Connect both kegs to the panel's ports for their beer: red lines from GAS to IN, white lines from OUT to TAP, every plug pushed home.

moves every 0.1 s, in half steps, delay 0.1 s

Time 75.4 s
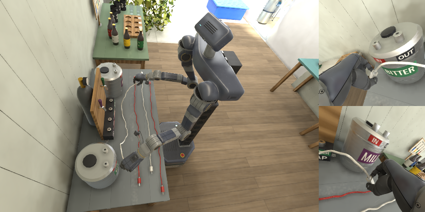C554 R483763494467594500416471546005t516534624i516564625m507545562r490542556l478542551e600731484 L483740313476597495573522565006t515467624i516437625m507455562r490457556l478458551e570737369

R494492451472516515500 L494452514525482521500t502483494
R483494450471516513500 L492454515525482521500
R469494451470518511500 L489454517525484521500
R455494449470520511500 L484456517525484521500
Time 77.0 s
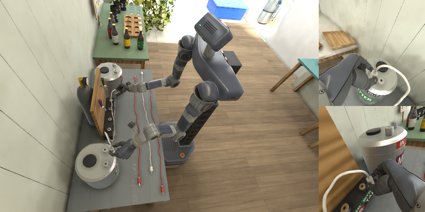C554 R446757457433566466454500589005t516534624i515563625m507545562r490543556l478542550e561738488 L465713325429566525533499595006t516467624i516437625m507455562r490457556l478458551e560734366

R502498504498500501500
hold
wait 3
R503498501
R504498500 L501498502t503483494i501515495
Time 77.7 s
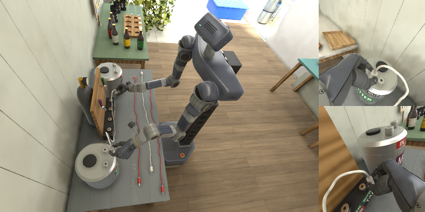C554 R446757457433566465454501589005t516534624i515563625m507545562r490543556l478542550e561738488 L465713325429566525533500594006t516467624i516437625m507455562r490457556l478458551e560734366

hold
hold
hold
hold
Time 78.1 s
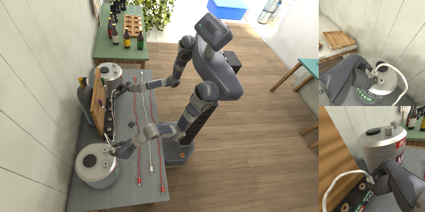C554 R447757457433566465454501589005t516534624i515563625m507545562r490543556l478542550e561738488 L465713325429566525533500594006t517467624i515437625m507455562r490457556l478458551e560734366

hold
hold
R482502491 L482504509498500501500
R463506481499500498500 L464508517497500499500
R456508476498500496500 L454510520497500499500t500483494
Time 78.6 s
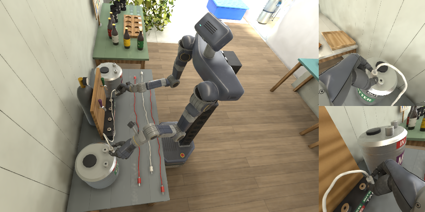C554 R444757456433566465454501589005t516534624i515563625m507545562r490543556l478542550e555738489 L462714326429566525533500594006t518467624i515437625m507455562r490457556l478458551e558734365

R458510477498500496500 L456512519496500500500
R471512484 L471512513
R486514491499500498500t501519493i503482494 L487514509
R497508495t501517494i503483495 L497510504
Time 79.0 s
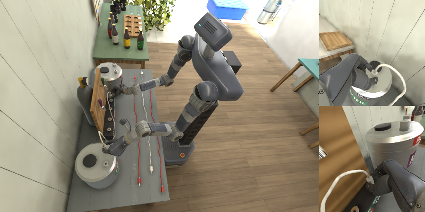C554 R436760452434567465455502589005t516534624i515563625m507545562r490543556l478542550e547736488 L454717329429567523533502594005t517467624i515437625m507455562r490457556l478458551e556733366

R500500500500500500500 L501502502
hold
R501500502 L501498502
hold
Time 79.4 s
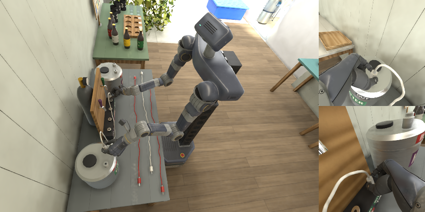C554 R435761451435567465454502589005t516534624i516564626m507545562r490543556l478542550e546736488 L454718329429567523533502594005t517467624i515437625m507455562r490457556l478458551e557734366

hold
R503502501 L503500501
R504508503 L503504501
R504512503 L501510502
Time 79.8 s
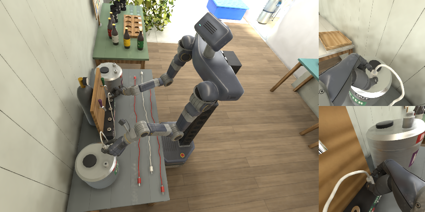C554 R435762451435567465454502589005t516534624i516564626m507545562r490543556l478542550e546736488 L453718330429567523533502594005t517467624i515437625m507455562r490457556l478458551e557734366

R501512502 L501512502t499483494
R501514502 L503512501
R501514502 L503512501
R503512501t500519493i503481493m500500501 L503510501
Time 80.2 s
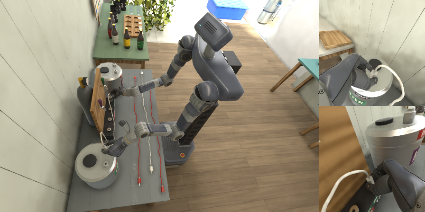C554 R435764451435567465454502589005t516534624i516563626m507545562r490543556l478542550e546736488 L453721330429567523533502594005t516467624i515437625m507455562r490457556l478458551e558734367

R503510501t500523491i504477491 Lt500481493i503518494
Rt500527488i504473488 Lt501477491i504522492
Rt501530486i504471486 Lt501473489i505525490
Rt501534483i503467484 Lt501469486i505529487
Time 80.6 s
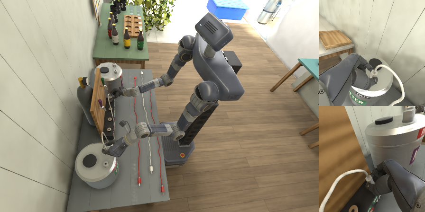C554 R435765451434567465454502589005t518534624i519562625m507545563r490543556l478542550e546736488 L454721330429566523533503594005t517467624i516438625m507455562r490457556l478458551e558734367

Rt502536482i504466483 Lt502468485i506530486
Lt502465482i507533483
Rt502535482
R504512498504496500500t502538480i507464481 L501510502496502500500t502463480i507536481
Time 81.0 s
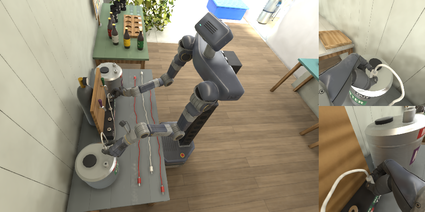C554 R435765451434567465454502589004t518535624i515562625m507545563r490543556l478542550e546736488 L453722330429566523533503594004t517465624i515438625m507455562r490457556l478458551e558734367

R505522497512488505500t502538479i507463480 L501520502488510502500i508537480
R508532498518482509500 L503528501480518504500t502463480
R507534501521478509500i507463480 L504532498476524506500
R507540501523478508500 L504538498478522505500
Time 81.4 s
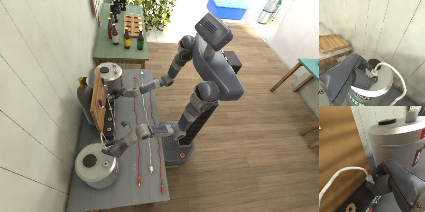C554 R435767451434566465448493585003t519535624i516563625m507545563r490543556l478542550e549736489 L454723330428566522539512591003t518465624i515437625m507455562r490457556l478458551e562735368

R505544502521480505500t500537480i507462479 L501542497481518503500
R504544500514486501500 L499542498486514499500t499465481
R504542500508492498500 L497542499493508495500
R504534500501502493500 L496536500503500492500
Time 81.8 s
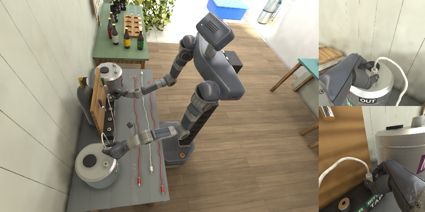C554 R436769451433565464437476574000t527540622i515564625m507545563r490543556l478542550e553737490 L454725329427565522551530581000t526461622i515436625m507455562r490457556l478458551e567737370

R500516500490512489500t494532482 L496516502515490490500
R500508500484518486500 L496508502523484488500
R500502500483520484500 L496502500521482489500
R499500498485516488500 L497500499516484492500
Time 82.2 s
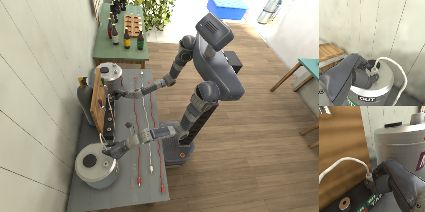C554 R436769451434566465441483579001t525539622i515565625m507545563r490543556l478542550e552737489 L454726330428566523547521586001t524462622i515436625m507455562r490457556l478458551e565736369

R502502499 Lt499466481
L500502500
Rt500535480
hold
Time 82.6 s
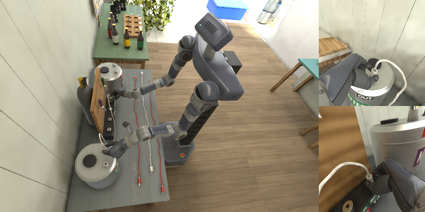C554 R436769451434567465446491584002t523538623i515564625m507545563r490543556l478542550e550737489 L454725330429567522541514590002t522463623i515436625m507455562r490457556l478458551e563736369

Rt499521491i504477491 L502504499502500499500t500479491i504523491
R505504502t500502500i501498500 Lt500498500i500502500
Rt500499500i500501500 L504504498t500501500i500499500
R505504502t500498500i500502500 Lt499502500i500497500
Rt499497499i500503499 L504502500t499502499i500496500
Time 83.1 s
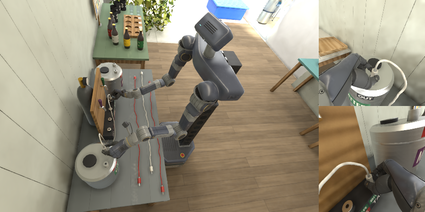C554 R436769451434567465446491584005t524536623i515567626m507545563r490543556l478542550e550737489 L454725330429567522541514590005t523465624i515435625m507455562r490457556l478458551e563736369

R505502504t497489500i500506500m500499502r500499502l500499501 L504500500t497509500i500493500m500501502r500501502l500501501
R514496509t495488501i500507500m500499506r500500504l500499503 L514496497t494512500m500501507r500502504l500501504
R532490517t494491501i500503500m500498507r500499504l501498506 L534490491t494509501i500498500m500501509r500501503l500501503
R551488532505498497500t495496501i500498500m500499507r500498506l501499504 L553490485495502496500m500501507r500501506l501501505
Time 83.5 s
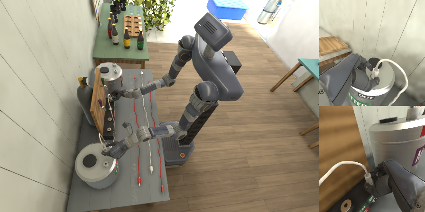C554 R438769452435567465446492584018t520526624i515573625m507544567r490542559l478541552e555738489 L456725329429567523541513590018t519475623i515428625m507456567r490459558l478459553e565736370

R565488547514492493500t496498500i500497500m500500505r500498505 L572500482490506489500t497501501m500500505l500500503
R566492556521488489500t498499500m500501504r500499504l500500502 L574508481483510484500r500500504l500500503
R557496556525486487500 L562516485478514480500r500500502l500500502
R546500553526484484500r500500502 L547522491475514479500m500500501r500500502
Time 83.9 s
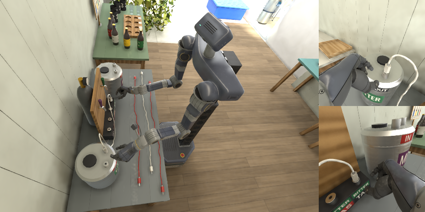C554 R450767461440574468441487580019t516523624i515571625m507543573r490540564l478540556e569739487 L469726325435573520546517587020t515477624i515429625m507457573r490459563l478460557e570737372

R539502547527484483500l500500502 L537526494475514479500
R535504545530484484500t499500500 L531528495477514478500l501500501
R532504544530482484500l501500501 L531528495477514478500r500501501
R532504544528482485500l501500501 L529528496475514479500
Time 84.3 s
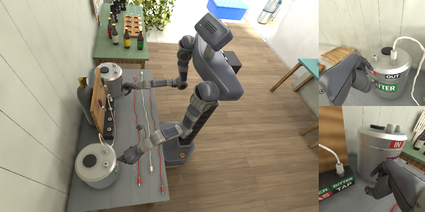C554 R460768473455587480429478567019t515523624i515571625m507544574r490540566l478540559e580737483 L479733323451587511560524577019t515477625i515429625m507457573r490459565l478460559e574738374

R532504544528484485500 L527528495475514479500l500501501
R532504544527484483500l500499501 L526530493475514479500
R531504542527484483500 L526532493477514478500
R531506542528484485500 L524532494477514478500
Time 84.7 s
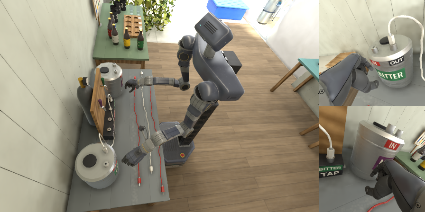C554 R468769483467594494418475552019t515523624i515571625m507544574r490540566l479539560e584736481 L485740321467594498572526565019t515477625i515429625m507457573r490460566l478461560e576738376

R528504544530484484500 L521534493475514479500
R526506545530484484500 L521536493475514479500
R522506547528484485500 L519536492477514478500
R518506547527484483500 L519538492477514478500
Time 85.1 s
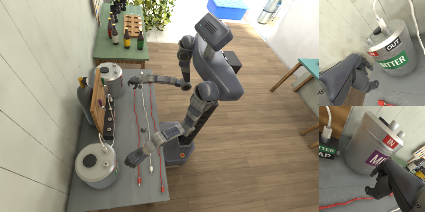C554 R473771492477597510411475538019t515523624i515571625m507544574r490540566l478539560e587736481 L490746319480597486581525553019t515477625i515429625m507457573r490460566l478461560e578739378

R514506547527484483500 L519538492475514479500
R512506548528484485500 L519538492475514479500
R510508549528484485500 L519540492475514479500
R506508551528484485500 L518540491475514479500
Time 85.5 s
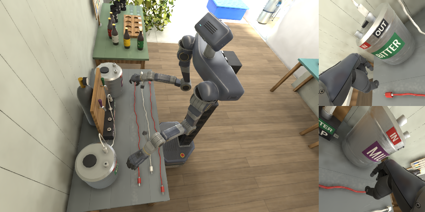C554 R477772503487595528405480522019t515523624i515571625m507544574r490540566l478539560e586736480 L494755316493595470590519540019t515477625i515429625m507457573r490460566l478461560e581739381

R503508553528484485500 L518540491475514479500
R501508554528484485500 L519538492477514478500
R500510552528484485500 L519540492477514478500
R500510552528484485500 L519540492476514481500
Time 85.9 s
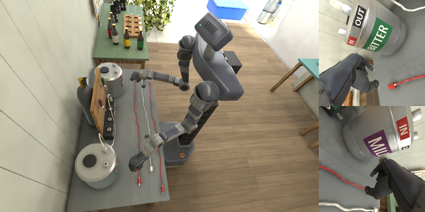C554 R477774515493588546401488507019t515523624i515571625m507544574r490540566l478539560e584737481 L498764313504588453596510527019t515477625i515429625m507457573r490460566l478461560e584738384

R500510552527484483500 L519538492476514481500
R500508547526486484500 L519534492479512482500
R501506540521488489500 L514530493483510484500
R502506533518490491500 L512526493486508487500
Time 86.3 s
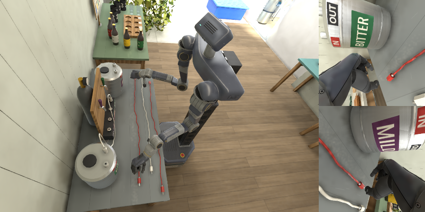C554 R477776527497578563400501494019t515523624i515571625m507544574r490540566l478539560e580737481 L502772311511577438599499516019t515477625i515429625m507457573r490460566l478461560e587738386

R502504526512492493500 L510518497488506490500
R501502515509494495500 L508510498493504495500
R501500506
L502500499
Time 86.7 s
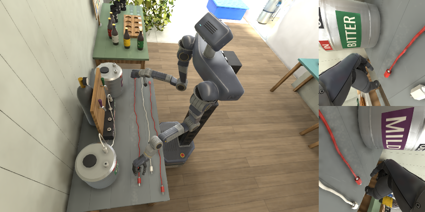C554 R477777533497571571401508488019t515523624i515571625m507544574r490540566l478539560e579738481 L504776310513571430599492511019t515477625i515429625m507457573r490460566l478461560e588738387

hold
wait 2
R499514512 L503516492
R497532524 L502536483
R494544531 L501548477
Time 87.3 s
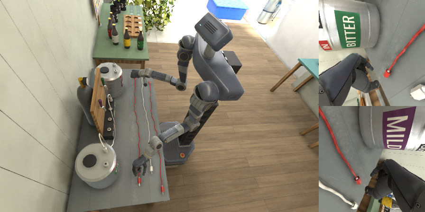C554 R477778534497571571401508488019t515523624i515571625m507544574r490540566l478539560e578738481 L504777309513571431599493511019t515477625i515429625m507457573r490460566l478461560e588738387

R493546529 L501550477
R495544521 L502548483
R499538512 L502540490
R501528506 L503528496
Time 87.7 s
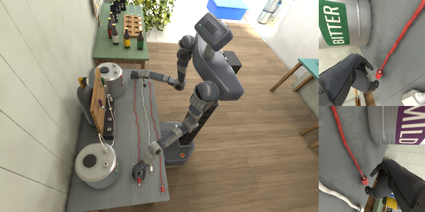C554 R475788540497571571401508488019t515523624i515571625m507544574r490540566l478539560e574738482 L504788304514571431599492512019t515477625i515429625m507457573r490460566l478461560e585738385

R503518501 L503518501
R502508499 L503510501
hold
hold
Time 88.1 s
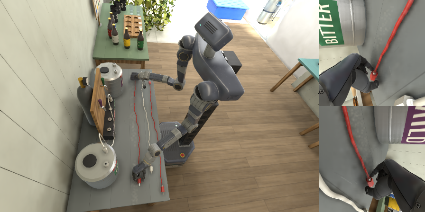C554 R475792540496571571401507488019t515523624i515570625m507544574r490540566l478539560e573738482 L504792304513571430599493511019t515477625i515429625m507457573r490460566l478461560e585738385

R502502499500500500500t500504500i500495500 Lt500494500i500505500m499500501
hold
Rt500504500i500495500
Rt500503500i501494500 Lt500495500i501506500
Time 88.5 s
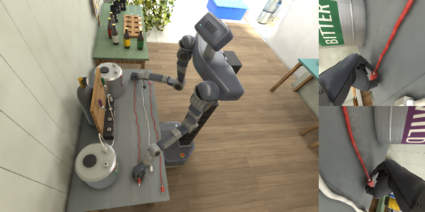C554 R475792540496570571401507488015t515526624i514568626m507544574r490540566l478539560e573738482 L504792304513571430599493511013t515472625i514431626m506457574r490460566l478461560e585738385

Rt500503500i501494500 Lt500495500i501506500
Rt500503501i501493500 Li501507500
Rt500503500i501493499 Lt500495500i501508500
Rt500504500i501492499 Lt500493498i501510497
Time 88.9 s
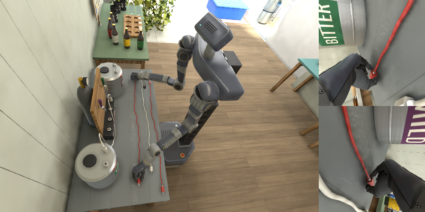C554 R475792540496570571401507488010t515529625i515564626m507544574r490540566l478539560e574738482 L504792304513570430599493511008t515469625i515434626m506457574r490460566l478461560e585738385

Rt501513496i502485495m499500499r500500499l501500499 Lt502479492i504523491m500500497r500499498l501499498
Rt503526489i505473488m500500497r500500497l501500497 Lt504467484i507534483r500500497
Rt505537482i508464480 Lt504464482i507535482r500500497l501500497
Ri507466482m500500497r500500497l501500497 Lt504464482m500500497r500500497l500500498
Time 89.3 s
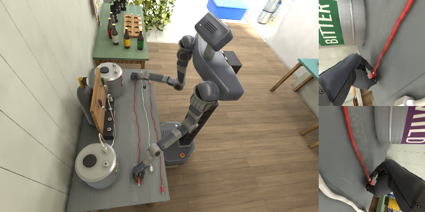C554 R475792540496570571401507488006t515531624i516560625m506544572r490540564l479539558e574738482 L504792304513570430599493511004t515467624i515438625m506457572r490460564l479460558e585738385

R504490498496502502500t504536483i507466482m500500497r500500497l501501497 L502490504503498501500i507535482m500500497r500500497l500500498
R503468494493504504500m500500497 L502468508507494505500m500500497r500500497l500500498
R501444488486508507500t503533485i506469484m500500497r500500497l500500498 L497446520513490511500t503468484i506532484m500500497r500500497l501499498
R498428483478512509500t502525490i504476490m500500497r500501497l500500498 L491438534518486517500t502475490i504525490m500500497l500499498
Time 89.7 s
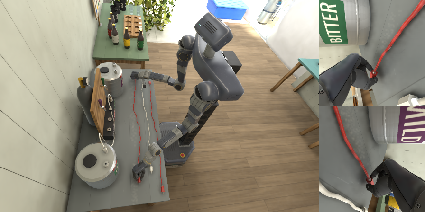C554 R475786539496574567400503491005t516532624i516560625m507544568r490540561l479540555e575738482 L504787306513575435599496515004t516466624i516438625m506457568r490460560l479460555e586738386

R496424480473514512500t501517494i503484494m500500497l500500498 L482440543520484521500t501483494i502517494m500500497r500499497l500499498
R492428480472516515500m500500497r500501497l500501498 L475452552523482522500m500500497l500500498
R489436483472518515500t502517495m500500497l500501498 L473464557523482522500t505484494m500500497r500499498l500499498
R489440483473518512500r500501498 L470472559523482522500m500499498l500499498
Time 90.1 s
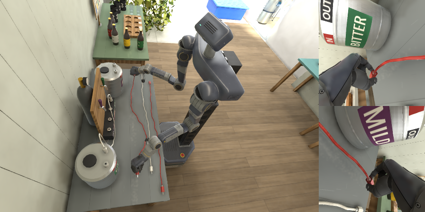C554 R474773534495585553400494501006t515531624i517560625m507544565r490541558l479540552e574738482 L499777316508585447596507527005t514467624i515437625m506456565r490459558l479459552e587738386

R489444483473516512500 L470478559523482522500
R488448481472516515500t502518494m500501499r499502499l500501499 L469480562523482522500t501482494i503516495m500499499r499499499
R489450483472518515500 L468482564523482522500
R489450483472518515500 L467484562523482522500
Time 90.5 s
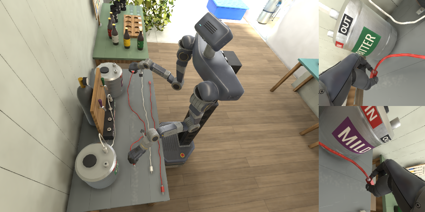C554 R471760529491594532403484518007t516531624i516560625m507545563r490542556l478542551e570739483 L491772332498594465588518543005t518467624i516437625m506455563r490458556l478458551e588738385

R489450483472516515500 L469484562523482522500
R488450481471516513500 L470484563525482521500t499483494i502517494r500499500
R488450481471516513500 L470484563526482523500
R488452481472516515500 L470486563524482524500
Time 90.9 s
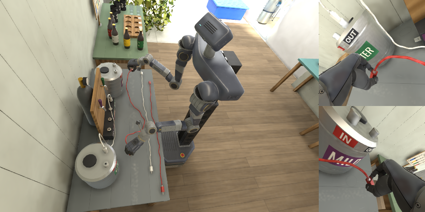C554 R468750525484598515407480532007t516531624i516560625m507545563r490543556l478542551e566739484 L484770344488597479579522557005t518466624i515437625m506455563r490458556l478458551e588738384

R489452483473516514500 L469486562523482522500
R491452482471516513500 L469484562523482522500
R491452482471516513500 L470484563524482524500
R489452483472516515500 L470486563524482524500
